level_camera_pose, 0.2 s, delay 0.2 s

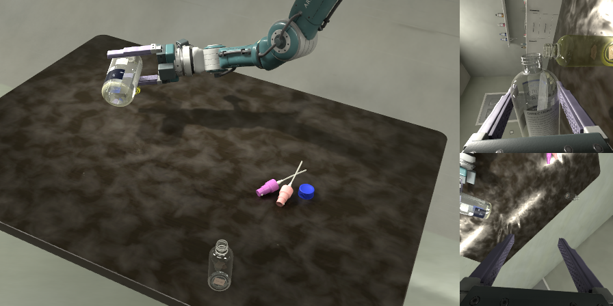R -142 361 949, 0 90 -44, 34 -42 -84, 80. L -220 646 1110, -99 14 -6, 13 98 12, 67. Camera 749, 4 62 78, 100 -6 0
R464590487500590456534458416080 L445662528401514494513598512067

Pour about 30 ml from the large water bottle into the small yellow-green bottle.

L445661528401513493513599504064
